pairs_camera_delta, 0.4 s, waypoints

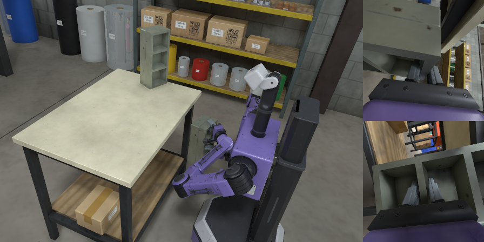R 142 179 1766, -100 -7 -1, 6 -82 -56, 28. L 165 15 1673, -35 -52 78, 5 -84 -54, 22. Camera 1366, 8 -82 -57

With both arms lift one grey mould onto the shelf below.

R: position x=-7 y=+54 z=+35 rotation rx=+0.7 ry=-0.9 rz=+1.1 grip=-10 | L: position x=-1 y=+51 z=+33 rotation rx=+2.1 ry=-0.8 rz=+1.9 grip=-22
